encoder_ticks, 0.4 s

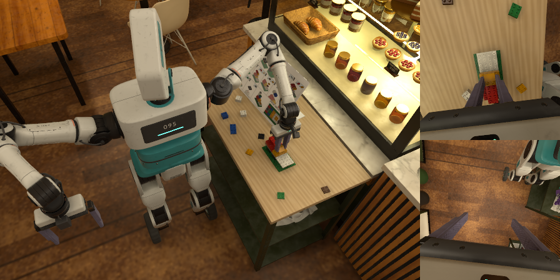R joints -9 119 25 107 -59 95 -154, 366 -392 1150, 0 0 -100, 0 100 0, 128. L joints 66 119 -97 127 -98 61 11, 188 500 868, 0 0 -100, 3 -100 0, 31. Torso joints 397. Base. Camera 903 -153 2146, -56 23 -80, 40 92 -2
1951,3398,2330,3261,1382,3126,301,128,2801,3405,949,3494,937,2743,2169,31,397,0,0,2048

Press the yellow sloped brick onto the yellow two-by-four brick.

1949,3400,2331,3261,1383,3125,302,128,2796,3396,935,3486,925,2727,2172,0,397,0,0,2048
